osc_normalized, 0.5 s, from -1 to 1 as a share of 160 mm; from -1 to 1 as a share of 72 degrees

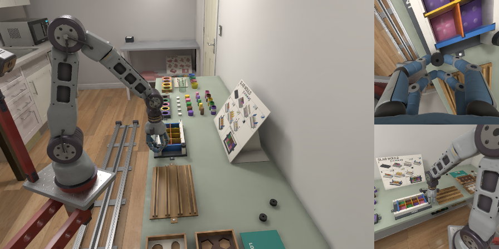R 552 -280 63, 0 0 -100, 14 -99 0, 20, tips 19 -16 146, 18 20 146, -18 6 145, -18 -4 146. Base. Camera -228 -739 708, 80 32 -50, 36 -93 -1

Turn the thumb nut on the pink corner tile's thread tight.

[-0.002, 0.023, 0.004, 0.001, 0.002, -0.164, 0.93, -0.003, 0.010, -0.008, 0.000, -0.013, -0.010, 0.000, -0.010, -0.013, 0.000, 0.010, -0.012, 0.000, 0.000, 0.000]
